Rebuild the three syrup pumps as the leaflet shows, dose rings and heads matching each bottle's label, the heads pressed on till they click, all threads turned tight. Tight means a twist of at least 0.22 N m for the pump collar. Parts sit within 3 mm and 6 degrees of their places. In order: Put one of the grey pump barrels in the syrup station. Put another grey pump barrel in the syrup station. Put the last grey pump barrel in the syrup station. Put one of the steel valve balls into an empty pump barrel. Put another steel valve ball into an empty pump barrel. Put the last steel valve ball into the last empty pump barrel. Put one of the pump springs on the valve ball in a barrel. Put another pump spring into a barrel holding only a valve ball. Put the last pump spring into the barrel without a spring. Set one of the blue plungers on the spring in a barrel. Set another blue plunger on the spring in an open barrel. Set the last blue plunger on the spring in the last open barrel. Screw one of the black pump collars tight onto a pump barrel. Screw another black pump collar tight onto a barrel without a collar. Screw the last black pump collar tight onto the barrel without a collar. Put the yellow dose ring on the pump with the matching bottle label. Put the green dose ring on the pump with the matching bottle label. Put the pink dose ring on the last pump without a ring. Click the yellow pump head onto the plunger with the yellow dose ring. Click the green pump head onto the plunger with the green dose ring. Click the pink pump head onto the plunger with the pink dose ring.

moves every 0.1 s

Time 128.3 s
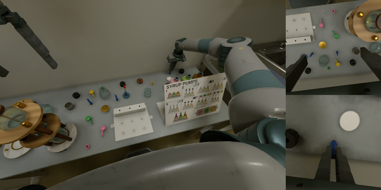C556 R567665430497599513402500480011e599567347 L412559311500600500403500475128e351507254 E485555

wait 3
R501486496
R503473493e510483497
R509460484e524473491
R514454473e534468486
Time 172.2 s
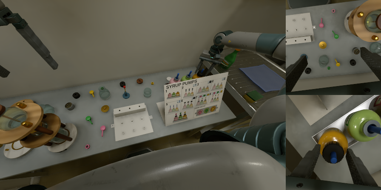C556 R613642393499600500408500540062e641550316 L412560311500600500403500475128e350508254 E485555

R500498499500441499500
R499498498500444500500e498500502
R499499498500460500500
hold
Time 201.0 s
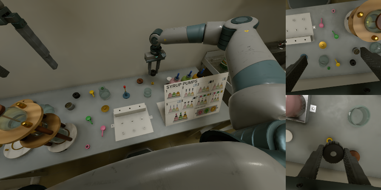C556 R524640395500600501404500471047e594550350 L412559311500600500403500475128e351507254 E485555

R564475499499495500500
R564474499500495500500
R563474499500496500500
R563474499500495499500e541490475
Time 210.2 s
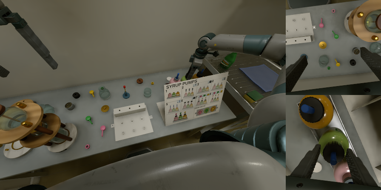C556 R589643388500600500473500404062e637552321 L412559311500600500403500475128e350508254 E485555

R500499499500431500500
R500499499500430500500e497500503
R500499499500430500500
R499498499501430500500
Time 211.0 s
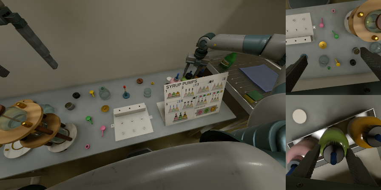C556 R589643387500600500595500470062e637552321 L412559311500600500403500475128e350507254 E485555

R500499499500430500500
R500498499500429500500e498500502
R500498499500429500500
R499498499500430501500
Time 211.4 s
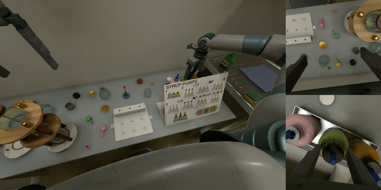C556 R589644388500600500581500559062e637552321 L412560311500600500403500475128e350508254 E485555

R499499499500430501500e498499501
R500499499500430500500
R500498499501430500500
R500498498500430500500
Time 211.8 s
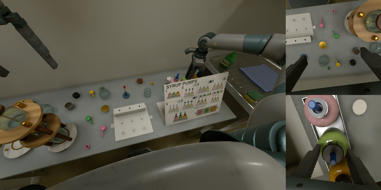C556 R589643388500600500512500599062e637552321 L412559311500600500403500475128e351507254 E485555

R500498498500430500500e498500502
R500499499500430500500
R499499499500430500500
R499499499500430500500
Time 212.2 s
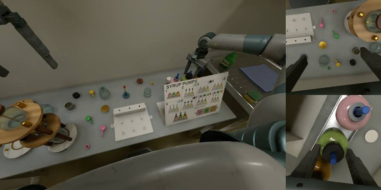C556 R589643388500600500435500576062e637552321 L412559311500600500403500475128e351507254 E485555

R499499499500430500500e497500503
R500499499500430500500
R500498499500430500500
R500498499500430500500e498500502
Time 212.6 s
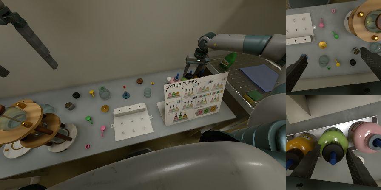C556 R589643388500600500400500504062e637552321 L412559311500600500403500475128e351507254 E485555

R500499499500442500500
R500499499500464500500
hold
hold
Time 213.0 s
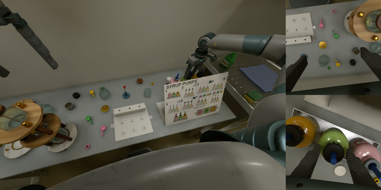C556 R589643388500600500411500454062e637553321 L412559311500600500403500475128e350508254 E485555

hold
hold
R499498499501500500479
hold
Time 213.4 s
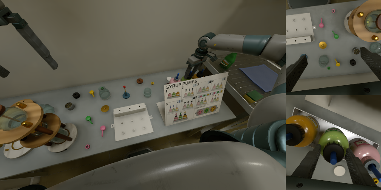C556 R589643388500600500412500453059e637553321 L412559311500600500403500475128e351508254 E485555

hold
R500498499500500500500
R500498499500504500493
R500498499500523500504
R500499499500545500500e497499503
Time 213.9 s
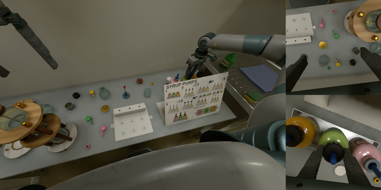C556 R589643387500600500408500460047e637553321 L412559311500600500403500475128e351508254 E485555

R500499499500561500500
R500499499500567500500
R499499499500569500500e497499503
R499499499500570500500
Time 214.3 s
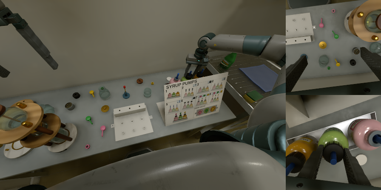C556 R589644388500600500405500532047e637553321 L412560311500600500403500475128e350508254 E485555

R499499499500571500500
R499499499500571500500
R499499499500571500500e497499502
R499499499500570500500
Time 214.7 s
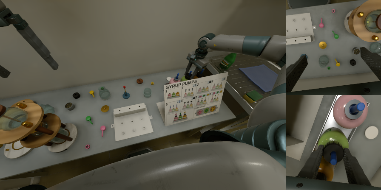C556 R589644388500600500460500592047e637553321 L412560311500600500403500475128e350508255 E485555

R499499499500570500500
R499499499500570500500
R499499499500570500500e497499503
R499499499500570500500
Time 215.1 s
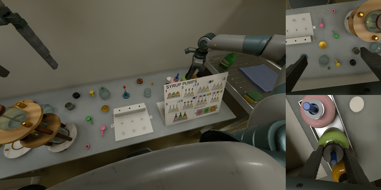C556 R589644387500600500541500591047e637553321 L412559311500600500403500475128e350508255 E485555

R499499499500571500500
R499499500500571500500
R499499500500571500500e497499503
R499499500500570500500
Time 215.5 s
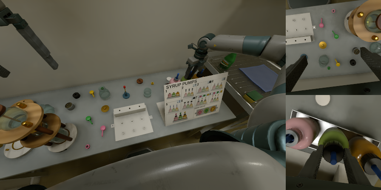C555 R589644387500600500595500532047e637553321 L412560311500600500403500475128e350508255 E485555

R499499500500570500500
R499499500500570500500e497499502
R499499500500570500500
R500499500500571500500
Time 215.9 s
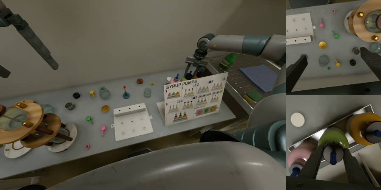C555 R589644387500600500588500452047e637552321 L412560311500600500403500475128e350508255 E485555

R500499500500571500500e497499503
R500499500500571500500
R500499500500570500500
R500499500500570500500
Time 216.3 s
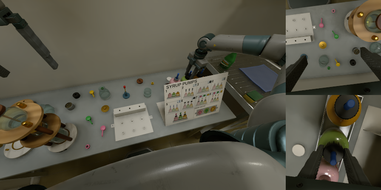C555 R589644387500600500523500403047e637552321 L412560311500600500403500475128e351508255 E485555

R500499499500570500500e498499502
R500499499500567500500
R500499499500548500500
hold
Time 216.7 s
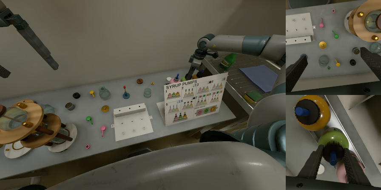C556 R589645387500600500450500413047e637552321 L412560311500600500403500475128e350508254 E485555

hold
hold
hold
hold
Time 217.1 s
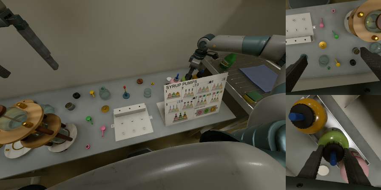C556 R589645387500600500444500417047e637553321 L412560311500600500403500475128e350508254 E485555

R500498499500500500515
hold
hold
hold
R499499499500488500500
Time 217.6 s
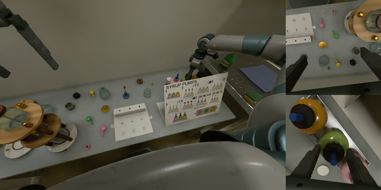C556 R589645387500600500444500417062e637552321 L412560311500600500403500475128e350508254 E485555

R499499499500466500500
R500499499500446500500e497499502
R500499499501435500500
R500498499501432500500
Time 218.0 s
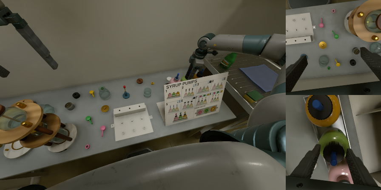C556 R589644388500600500481500402062e637552321 L412559311500600500403500475128e351508254 E485555

R499498498500431500500
R500499498500430500500e498498502
R500499499500430500500
R500499499500430500500
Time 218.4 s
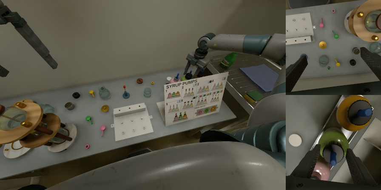C556 R589644387500600500567500426062e637552321 L412559311500600500403500475128e351507254 E485555

R499499499500430500500
R499499499500430500500
R500499499500430500500e498501502
R500499499500430500500
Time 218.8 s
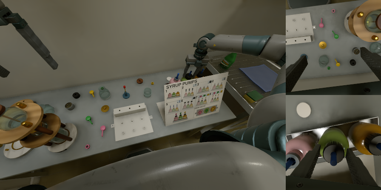C556 R589644387500600499600500499062e637552321 L412559311500600500403500475128e351508254 E485555

R500499499500430501500
R499499499500430501500e498499501
R500499499500431501500
R500498499501431500500
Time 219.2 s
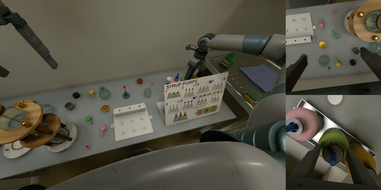C556 R589644388500600500569500572062e637552321 L412559311500600500403500475128e351507254 E485555

R500498498500430500500
R500499498500430500500e498499502
R500499499500430500500
R499499499500430500500
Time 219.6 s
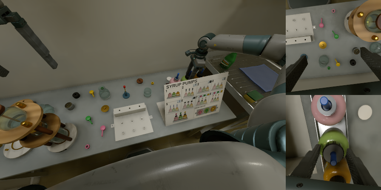C556 R589644387500600500494500600062e637552321 L412559311500600500403500475128e351507254 E485555

R499499499500430500500
R499499499500443500500
R500498499500465500500
hold
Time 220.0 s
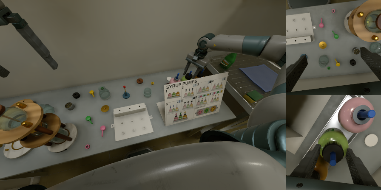C556 R589644388500600500435500576062e637553321 L412559311500600500403500475128e351508254 E485555

R500498499500495500500
hold
hold
hold
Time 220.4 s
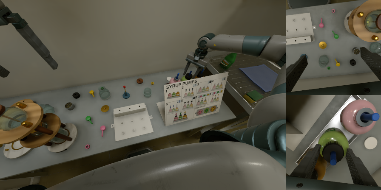C556 R589644388500600500429500570062e637553321 L412559311500600500403500475128e351508254 E485555

R499499499500500500479
hold
hold
R499499499
R499499499501504500500e498497502
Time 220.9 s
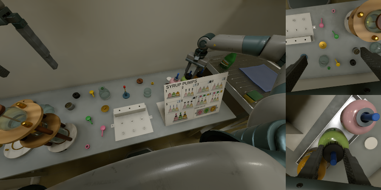C556 R589644388500600499429501570047e637553321 L412559311500600500403500475128e350508254 E485555

R499499499501523500493e498498502
R499499499501545500504
R499499499501561500500
R499499499500568500500e498500502
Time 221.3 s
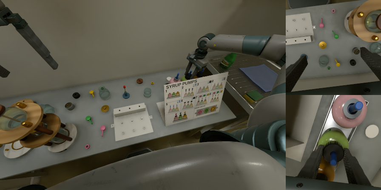C556 R589644387500600500463500593047e637553321 L412559311500600500403500475128e350508254 E485555

R499499499500570500500
R499499499500570500500
R499499499500570500500e497499502
R499499499500570500500
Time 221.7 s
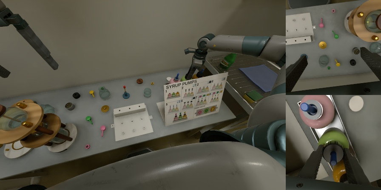C555 R589644387500600500543500590047e637553321 L412560311500600500403500475128e350508255 E485555

R499499499500570500500
R499499499500570500500
R499499500500570500500e497499503
R499499500500570499500
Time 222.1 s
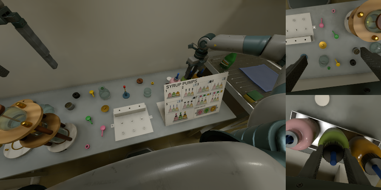C556 R589644387499600500595501530047e637552321 L412559311500600500403500475128e350507255 E485555

R499499500500570499500
R499499500500570500500
R500499500500569500500e497499503
R500499500500569500500
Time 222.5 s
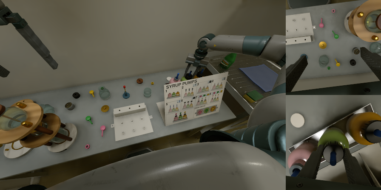C555 R589644387500600500591500459047e637552321 L412559311500600500403500475128e350508255 E485555

R500499500500570500500
R500499500500570500500
R500499499500570500500e496499504
R500499499500570500500
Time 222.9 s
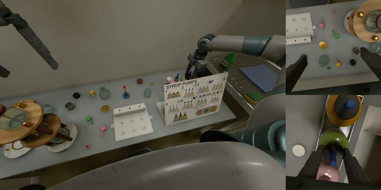C555 R589645388500600500523500403047e637553321 L412560311500600500403500475128e350508255 E485555

R500499499499570500500
R500499499499566500500
R500499499499547500500
R500499499500526500500
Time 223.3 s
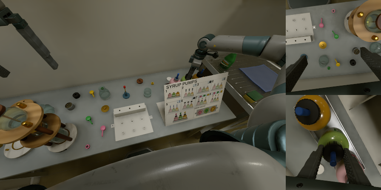C556 R589645387500600500452500412048e637553321 L412560311500600500403500475128e350508254 E485555

R500499499
hold
hold
hold
hold
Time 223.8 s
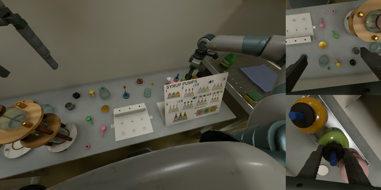C556 R589645388500600500445500416047e637553321 L412560311500600500403500475128e351508254 E485555

R500499499500502500515
hold
hold
hold
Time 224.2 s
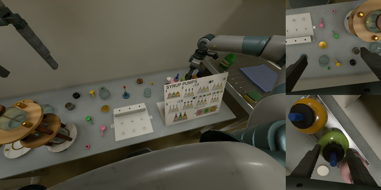C556 R589645387500600500444500417062e637553321 L412560311500600500403500475128e350508254 E485555

R500496499
R499482499
R499465499e501486498
R500452499500498500500
